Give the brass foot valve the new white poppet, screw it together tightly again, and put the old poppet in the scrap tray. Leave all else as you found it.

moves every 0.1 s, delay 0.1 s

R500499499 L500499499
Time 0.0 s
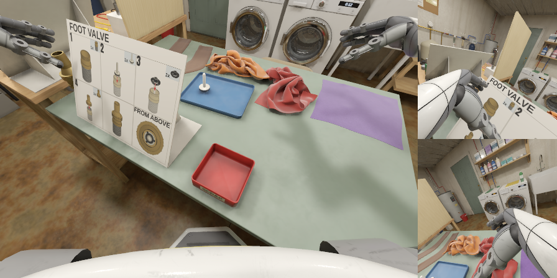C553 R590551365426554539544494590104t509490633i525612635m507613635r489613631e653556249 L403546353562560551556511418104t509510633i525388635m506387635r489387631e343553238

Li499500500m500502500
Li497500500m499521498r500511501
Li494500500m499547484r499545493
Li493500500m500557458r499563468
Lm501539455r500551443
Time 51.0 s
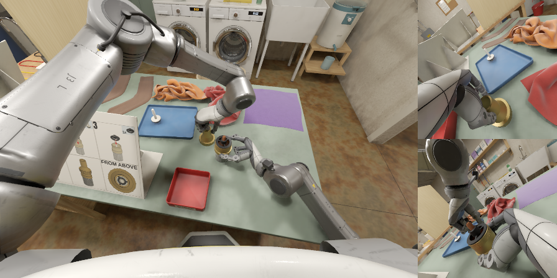C553 R512629334407531522523500597056t513518633i526589638m509592635r489546561e605634231 L496630358500600500599500488021t514475634i517425636m507451568r489454560e455534332

Rt496543485 L498456498506506499500t499504500m500501506r500501505
Rt497543485 L501451493510511498500t500502500m499500506r500501506
Rt497543485 L505451487514515497500m499500507r500501506
Rt497543485 L512462475515517496500t500499500i499500500m500501506r500501505
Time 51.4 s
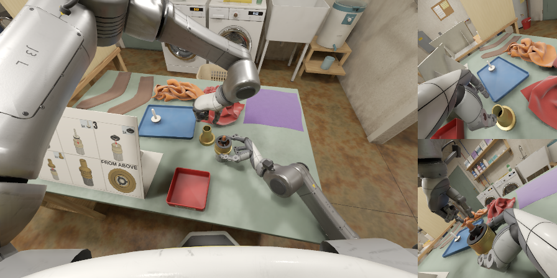C553 R512629334407531522523500597056t513518633i526589638m509592635r489546561e605634231 L497612356503599511597500476027t514479634i517420636m507452574r489455566e451519330

Rt497543485 L520476462515517495500m500501505r500501504
Rt497543485 L524489456514516494500m500500502r500501503
Rt497543485 L525495456512515494500m500500501
Rt497543485 L518504466510512494500m500500501
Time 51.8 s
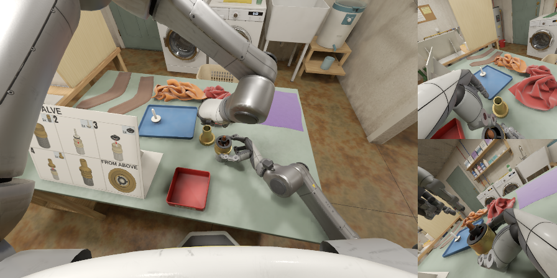C553 R512629334407531522523500597056t513518633i526589638m509592635r489546561e605634232 L508602340518593532586500450025t514478634i516420636m507453579r489457571e458503323

Rt497543485 L510513480508510495500
Rt497543485m497468490 L503513491504506497500
Rt497543485
Rt497543485m498468490
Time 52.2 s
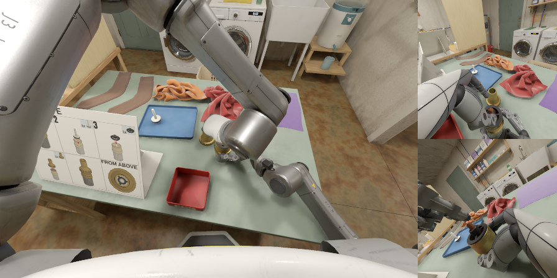C553 R512629334407531522523500597056t513518633i525590638m507592635r489546561e605634231 L511607335526589537581500442025t514478634i516420636m507453580r489457571e464504323

Rt497543485
Rt497543485
Rt497543485
Rt497543485
Rt497543485 L499499500
Rt497543485 L499499500501500500500
Rt497543485
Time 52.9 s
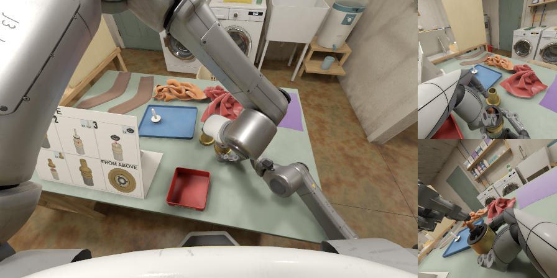C553 R512629334407531522523500597056t513518633i525590638m507592635r489546561e605634232 L511606335526589537581500442025t514478634i516420636m507453580r489457571e464504323

Rt497543485
Rt497543485
Rt497543485 L499501499t500498500i500504500
Rt497543485 L498507498t501495500i500507500e503504501
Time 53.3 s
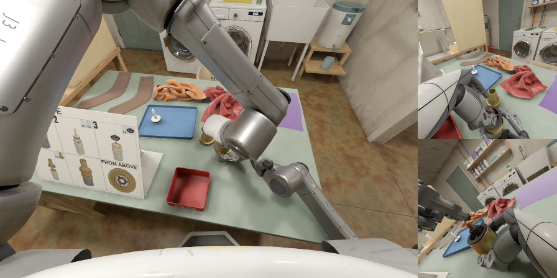C553 R512629334407531522523500597056t513518633i525590638m507592635r489546561e605634232 L511606335526589537581501442025t514478634i516420636m507453580r489457571e464504323

Rt497543485 L498513498e505508502
Rt497543485 L499515498t501496500i500507500
Rt497543485 L499515499t500496500i500507500
Rt497543485 L499514499t501496500i501507499
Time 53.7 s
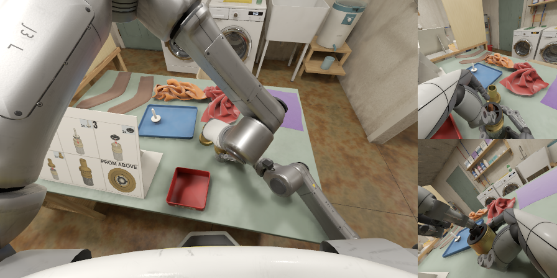C553 R512629334407531522523500597056t513518633i525590638m507592635r489546561e605634232 L511612335526589537581501442016t515473634i516429636m507453580r489457571e466507323

Rt497543485 L499512498t501496500i501507499
Rt497543485 L499506498t501496500i501506500
Rt497543485 L499501499t501496500i499500500
Rt497543485 Lt500498499i500503499
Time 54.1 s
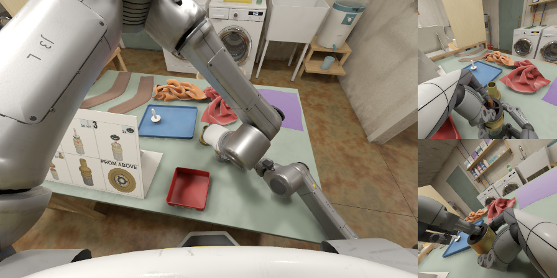C553 R512629334407531522523500597056t513518633i525590638m507592635r489546561e605634232 L511616335526589538581501442009t515469634i517434636m507453580r489457571e468511324

Rt497543485 Lt500494498i501507497m500500498r500499498
Rt497543485 Lt501490497i502512496m500500496r500500497
Rt497543485 L499496499t501490497r500500497
Rt497543485 L499485499t501490498i502510497m500500497r500500497
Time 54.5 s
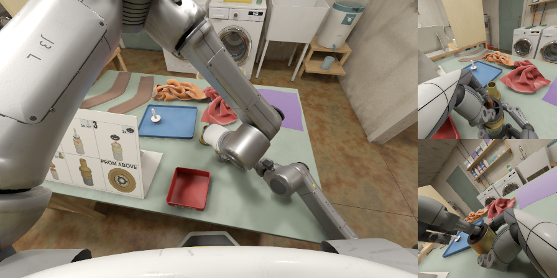C553 R512629334407531522523500597056t513518633i525590638m507592635r489546561e605634231 L511616335526589537581501442008t516468634i517436635m507452577r489457568e468511324

Rt496543485 L499475499t500494499i501506499m500500497r500500497
Rt496543485 L499468498t500496499i501504499m500500497r500500497
Rt496543485 L495466499500498499500t500496499i500504499m500500497r500499497
Rt496543485 L483471501500496500500t500495499m500500497
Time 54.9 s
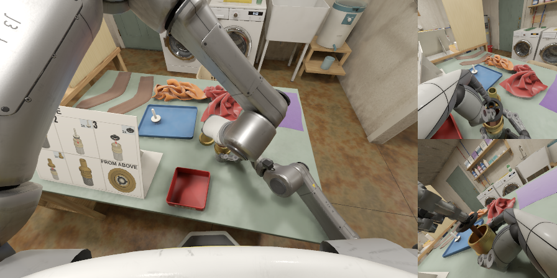C553 R512629334407531522523500597056t513518633i525590638m507592635r489546561e605634232 L510603335526589538582500443009t515469634i517435635m507452573r489456564e462502322

Rt496543485 L470484502500494500500t500494498i500506498r500499499
Rt496543485 L458505504500494500500t500492498i501507498m500500498r500499499
Rt496543485 L452524504500494500500t500494498i501506498e476512510
Rt496543485 L456535503500494500500t500495499i501504499
